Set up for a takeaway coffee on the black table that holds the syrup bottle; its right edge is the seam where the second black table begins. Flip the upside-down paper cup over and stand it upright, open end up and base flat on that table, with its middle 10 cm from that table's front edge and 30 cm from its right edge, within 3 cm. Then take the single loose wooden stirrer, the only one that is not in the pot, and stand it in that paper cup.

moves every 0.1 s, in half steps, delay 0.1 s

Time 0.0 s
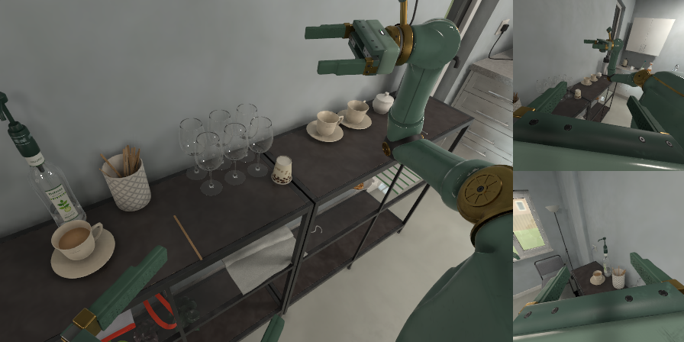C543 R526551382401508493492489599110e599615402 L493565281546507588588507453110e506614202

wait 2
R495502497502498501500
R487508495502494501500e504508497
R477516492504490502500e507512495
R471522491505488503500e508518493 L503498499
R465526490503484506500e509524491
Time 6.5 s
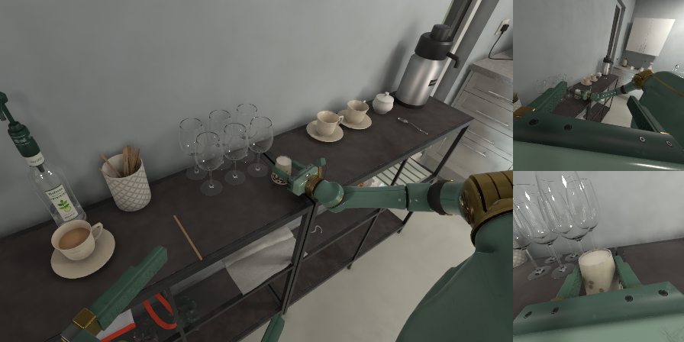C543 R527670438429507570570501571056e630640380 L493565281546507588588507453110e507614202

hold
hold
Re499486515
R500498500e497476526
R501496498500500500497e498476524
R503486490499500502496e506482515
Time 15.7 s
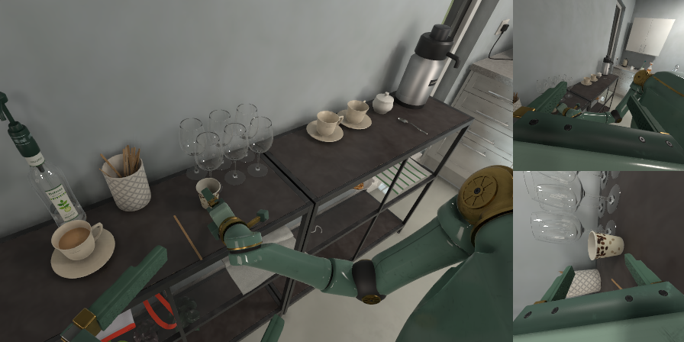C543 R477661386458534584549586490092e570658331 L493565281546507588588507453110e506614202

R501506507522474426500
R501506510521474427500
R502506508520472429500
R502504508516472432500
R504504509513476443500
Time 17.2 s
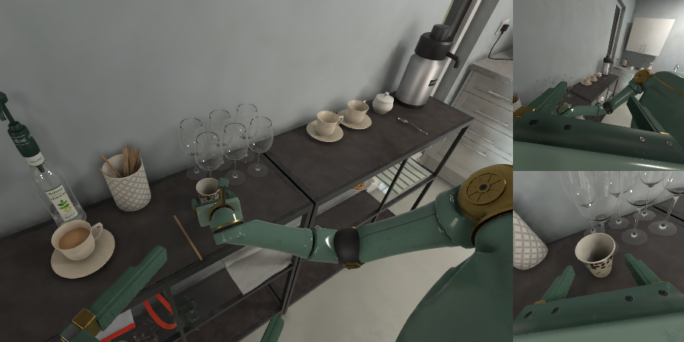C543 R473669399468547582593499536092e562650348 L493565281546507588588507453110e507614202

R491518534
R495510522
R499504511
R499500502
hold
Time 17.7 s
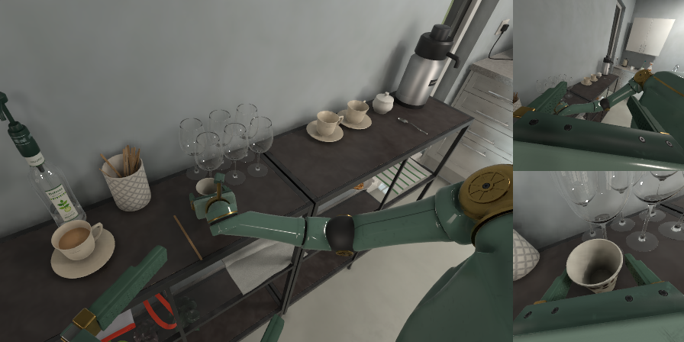C543 R469673407468547582593500536092e559646353 L493565281546507588588507453110e507614202

hold
R502498501500500500466
hold
hold
R501500498
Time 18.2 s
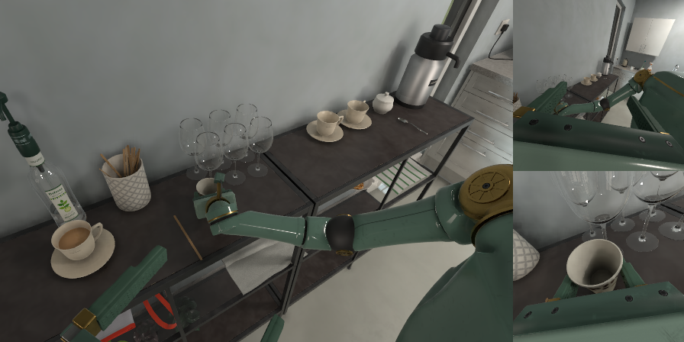C543 R469673407468547582593500536062e559646353 L493565281546507588588507453110e507614202

hold
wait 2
R500500500500500500497
R500500500500500500496
R500500500500500500508
R501498498
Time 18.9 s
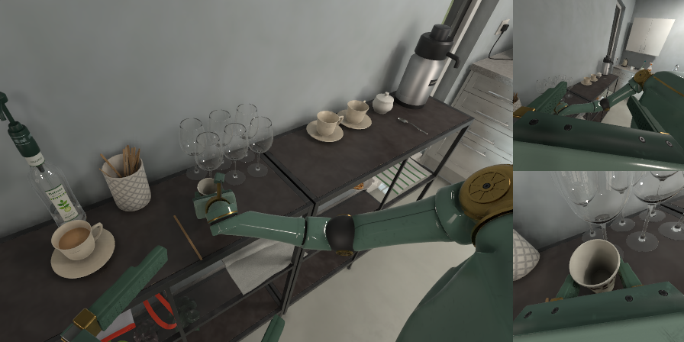C543 R469673407468547582593500536057e559646353 L493565281546507588588507453110e507614202

R504494488498500499508
R510488478
R520486454
R531488435
R531496430
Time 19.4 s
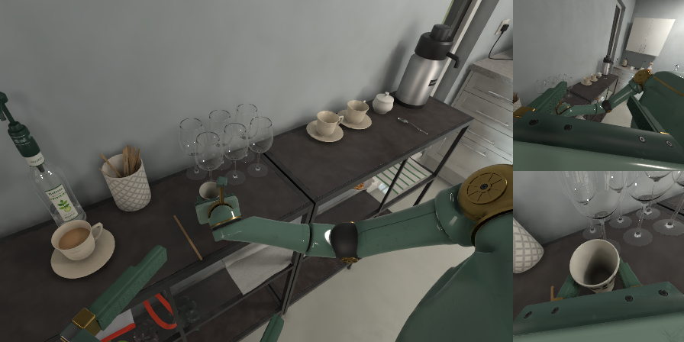C543 R474671397468548582593500537056e563651348 L493565281546507588588507453110e507614202

R529504438
R520510459
R511512479501500498508
R505508491
R502506496
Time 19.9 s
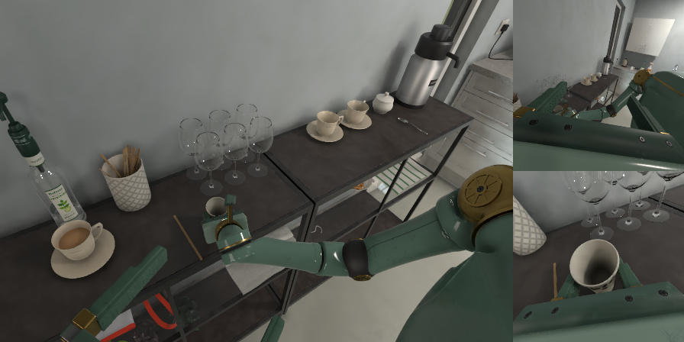C543 R478673388468547582593499536056e567655342 L493565281546507588588507453110e507614202

hold
R500502500
hold
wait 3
R500502500499500502525
hold
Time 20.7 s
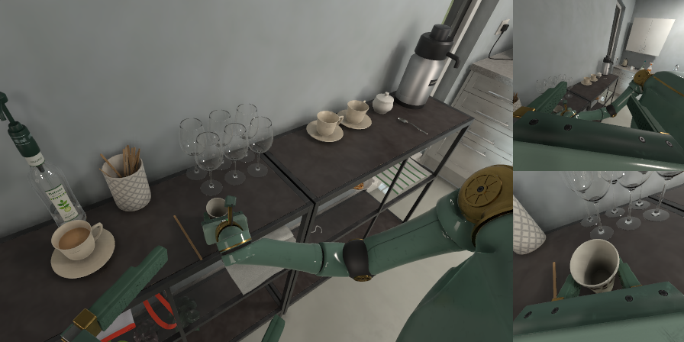C543 R478673388468547582593500536055e568655342 L493565281546507588588507453110e507614202

R500502500500500500500
hold
hold
R500500500
hold
hold
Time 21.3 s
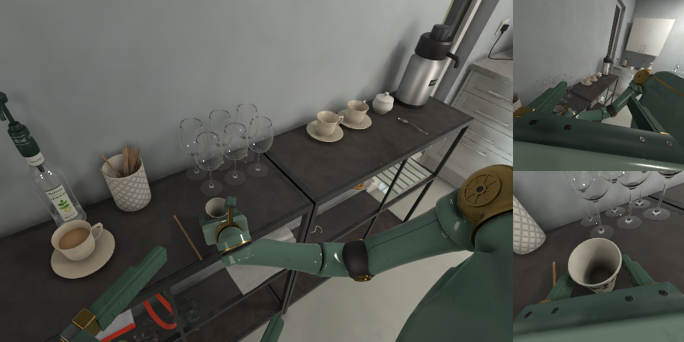C543 R478674388468547582593500536080e568655342 L493565281546507588588507453110e507614202

hold
hold
R505494487
R512486470
R520472450
R522462434498498499500
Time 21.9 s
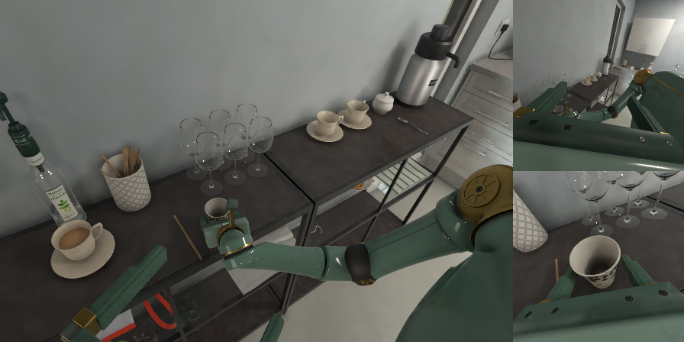C543 R481670381468547582593500536080e569657338 L493565281546507588588507453110e507614202

R512468427493494496500
R494480426488490493500
R465502434482482488500
R439520449475476487500
R431528476474476486500
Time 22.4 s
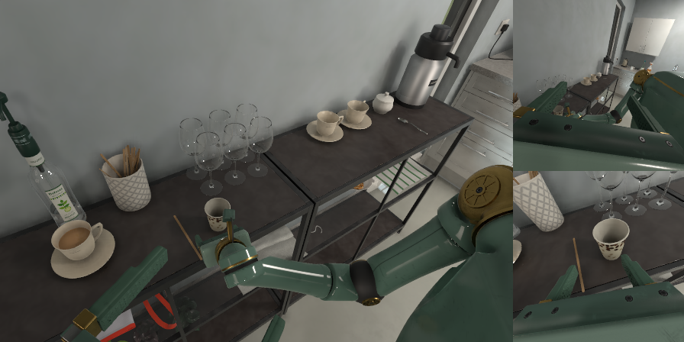C543 R477667364463558572588499547080e568657329 L493565281546507588588507453110e507614202

R436530502476480489500
R451532519485486494500
R469534524493492496500
R484528521
R493518512
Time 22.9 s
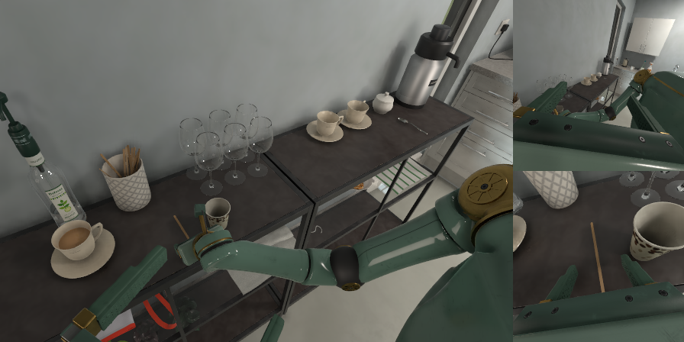C543 R463676366459571558581499558080e557650334 L493565281546507588588507453110e507614202

R499508506499500502500
R501502503
hold
hold
R498500499500500500460
R496504498500500500460
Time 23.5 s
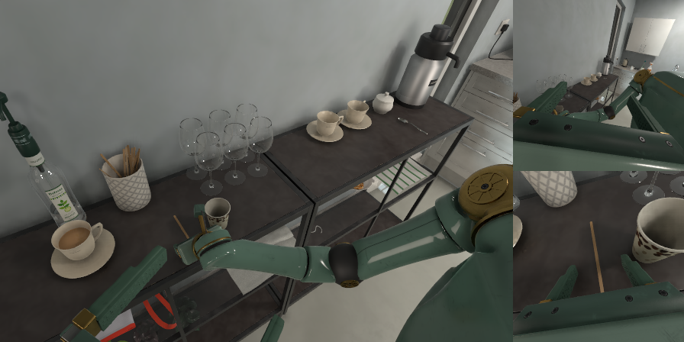C543 R463678367459571557581500558080e557649335 L493565281546507588588507453110e507614202

R496506498500500500460
R498508499500500500489
R501508498
R503508499
R502508501
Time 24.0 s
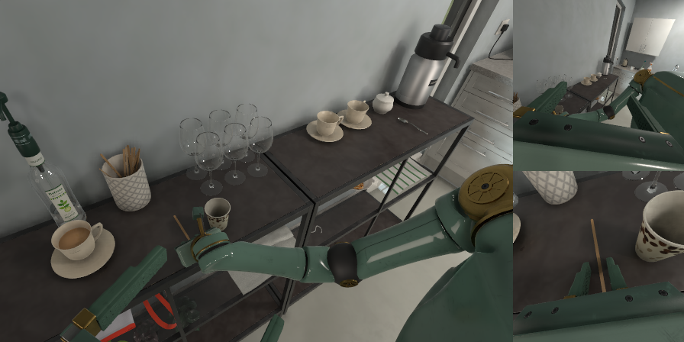C543 R462680367459571557581500558030e556649335 L493565281546507588588507453110e507614202

R500498500
hold
hold
hold
hold
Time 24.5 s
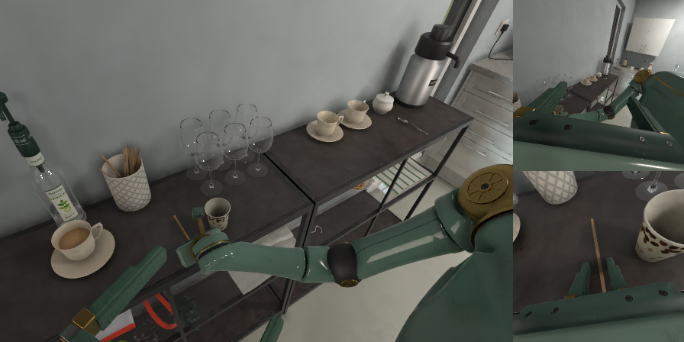C543 R462680367459571557581500558030e556649335 L493565281546507588588507453110e507614202

R502500501
R502500501500500500470
hold
hold
hold
hold
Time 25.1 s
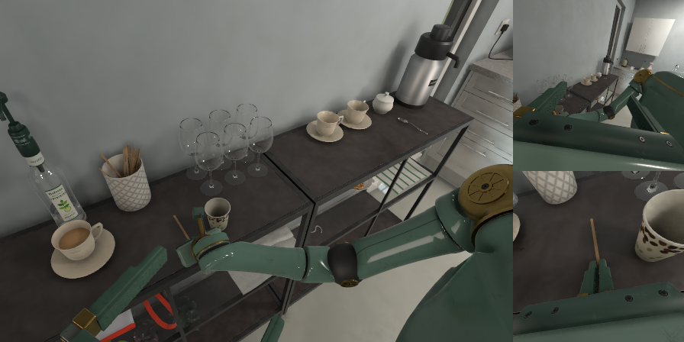C543 R462680367459571557581500558005e556649335 L493565281546507588588507453110e507614202

hold
R501484498499502502500
R499468497496506503500
R501448494490512501500
R500432491483516502500
R499422490478522502500
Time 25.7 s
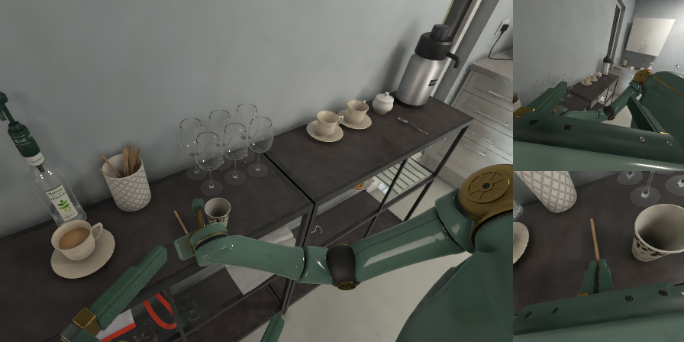C543 R462672366461574556585504553005e554648333 L493565281546507588588507453110e507614202

R499420488476526503500
R500424491476526503500
R501428494476526503500
R502432496476526503500
R503434499476528503500e461444492
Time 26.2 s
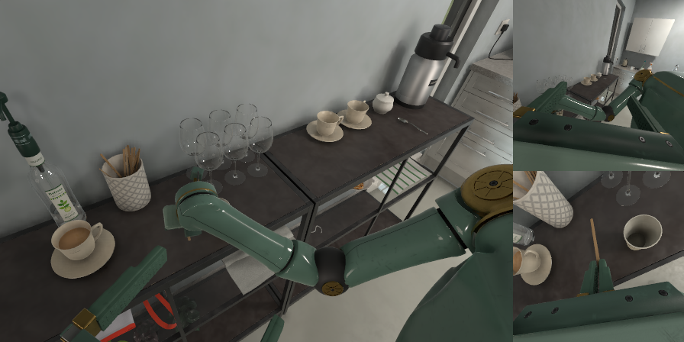C543 R462651364471584545594517529005e543636324 L493565281546507588588507453110e507614202

R502438501476528503500e463444501
R503442504475526505500
R504446505475526505500
R505450507476526503500
R505454507476526503500
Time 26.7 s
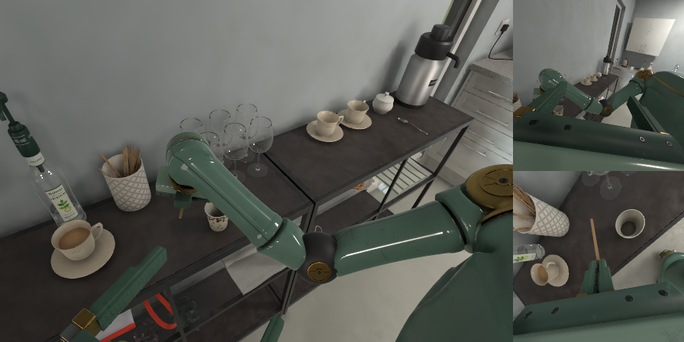C543 R463636365478593530597524499005e533621322 L493565281546507588588507453110e507614202

R506460510476524503500
R507464513475526505500
R509466514475526505500
R511470513476526503500
R511474513476526503500
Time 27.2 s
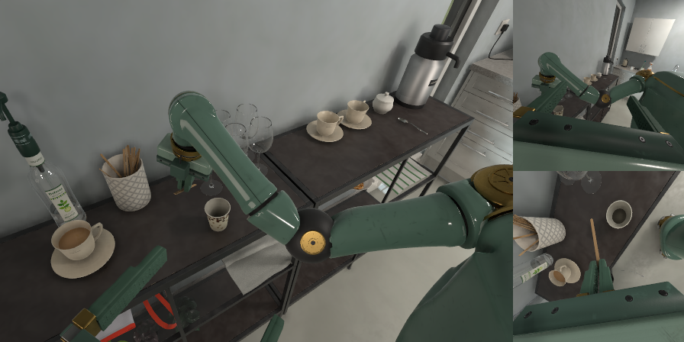C543 R465625369480598509592522467005e527604325 L493565281546507588588507453110e507614202

R513480514476526503500
R515484515476526503500
R515488515475526505500
R517494514475526505500
R518500512476524503500
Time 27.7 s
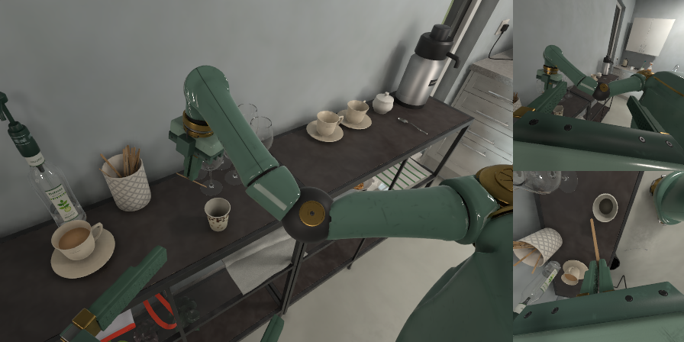C543 R469622373476597491579514440005e526596328 L493565281546507588588507453110e507614202

R518506512478524504500
R517520511482520504500
R514536508486514501500
R508540502491508500500
R502532501
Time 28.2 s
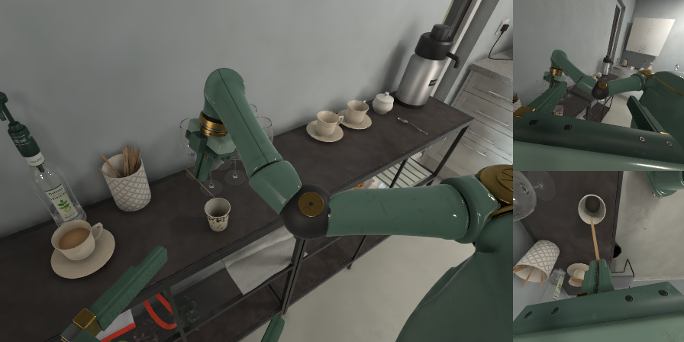C543 R472628375472594480568504427005e526596329 L493565281546507588588507453110e507614202

R500518500
hold
hold
hold
R504510500
R505526503
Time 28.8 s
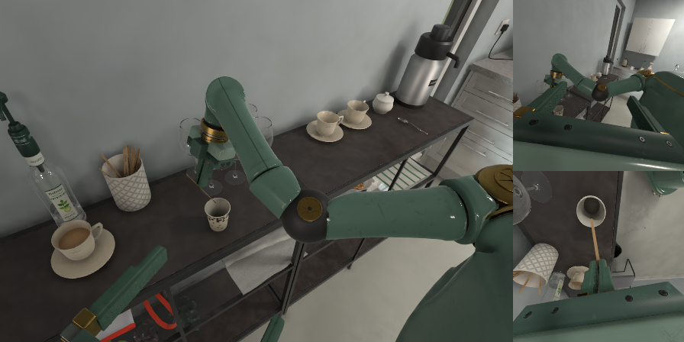C543 R472631375472594480568504427005e526599329 L493565281546507588588507453110e507614202

R506544506
R510556507
R511560506
R507556504499500502500
R505548503
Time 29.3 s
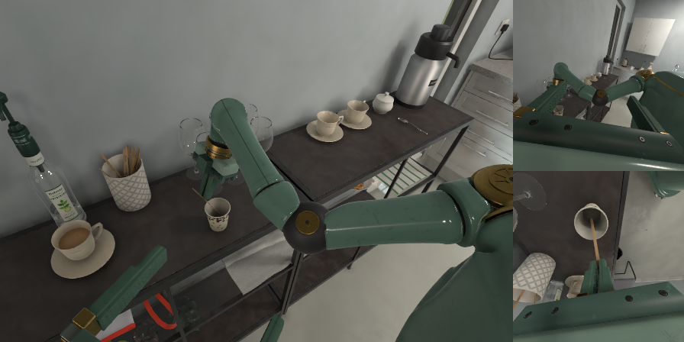C543 R474647377472594479568504427005e529610330 L493565281546507588588507453110e507614202

R504538502
R502526501
R502516501
hold
hold
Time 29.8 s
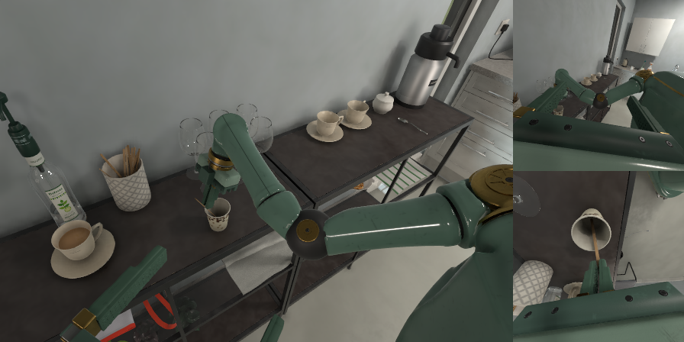C543 R475654377472594479568504427005e530615330 L493565281546507588588507453110e507614202

hold
hold
R503500499500500500540
R503500499500500500540
R500500500500500500540
R500498500500500500527
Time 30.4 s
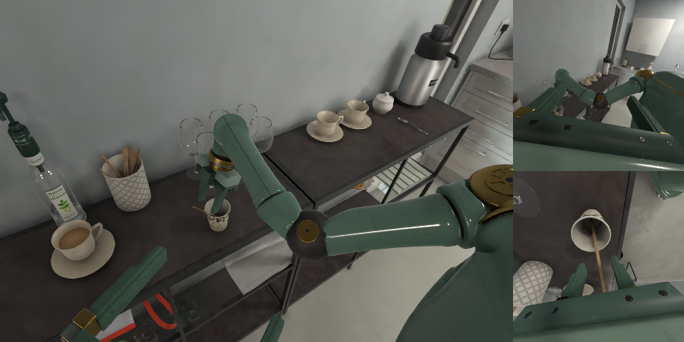C543 R475654377472594479568504427062e530615330 L493565281546507588588507453110e507614202

hold
hold
R502498501
R504488502
R509472505
R515452510
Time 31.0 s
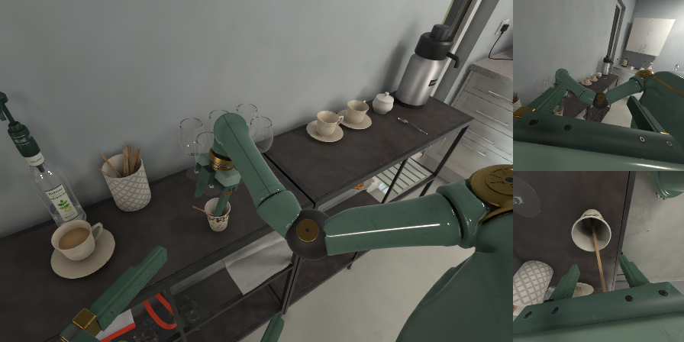C543 R475652378472594479568505427072e530613330 L493565281546507588588507453110e507614202

R520434513
R524428515
R522430514
R517446511
R511464508
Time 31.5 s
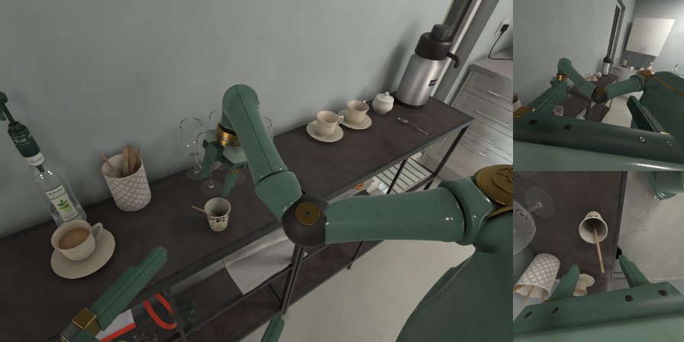C543 R480636381471594479568505427072e527603331 L493565281546507588588507453110e507614202

R506482506
R502494501
hold
hold
R503498499502500501500
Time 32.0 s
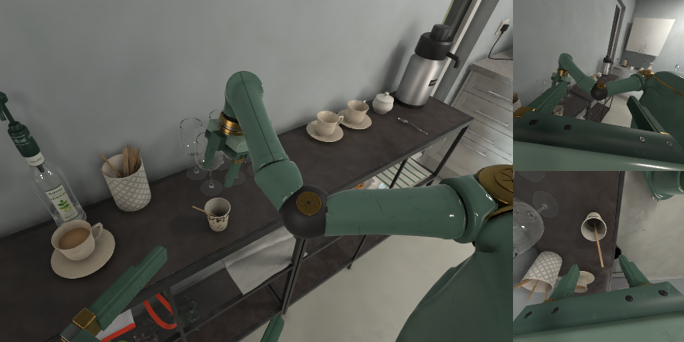C543 R481631382472594479568504427072e526599331 L493565281546507588588507453110e507614202

hold
R500500500
hold
hold
hold
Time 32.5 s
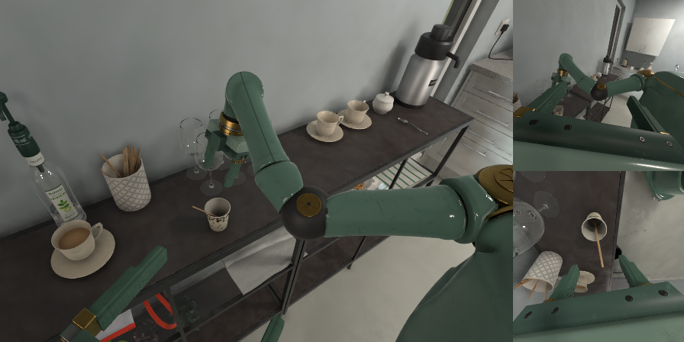C543 R481631382471594480568505427072e526600331 L493565281546507588588507453110e507614202

hold
hold
hold
hold
hold
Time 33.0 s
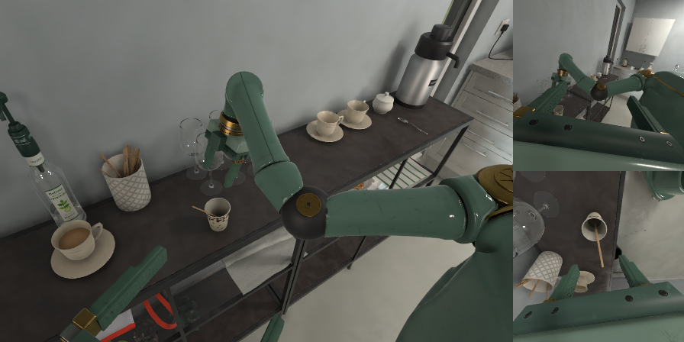C543 R481631382471594480568505427072e526600331 L493565281546507588588507453110e507614202

hold
hold
hold
hold
hold
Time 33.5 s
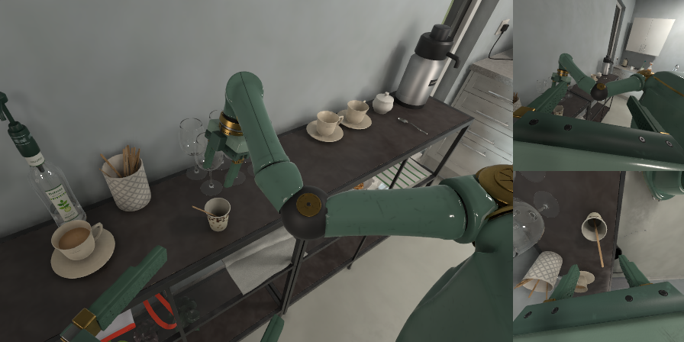C543 R481631382471594480568505427072e526600331 L493565281546507588588507453110e507614202

done
